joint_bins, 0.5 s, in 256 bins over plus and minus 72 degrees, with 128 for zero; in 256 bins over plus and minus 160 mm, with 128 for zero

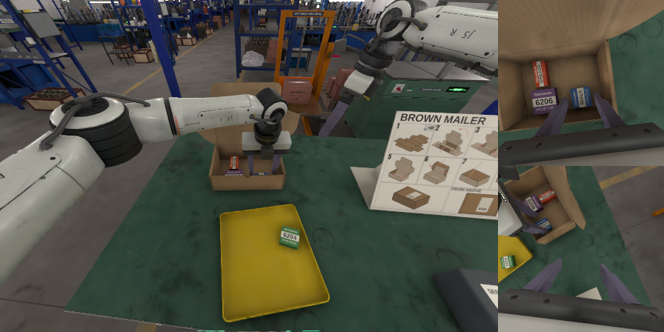R joints 110 35 -106 62 -69 84 -28, 610 -255 196, 12 15 -98, 80 -60 1, 92. L joints 91 0 -96 66 -95 81 69, 540 -46 59, 16 0 -99, 4 -100 0, 65. Torso joints 334. Base. Head 0 46. Camera 151 0 484, 70 0 -72, 0 -100 0

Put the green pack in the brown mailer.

128 128 128 128 128 128 128 183 137 136 136 138 134 133 107 137 128 128 128 128 128 128
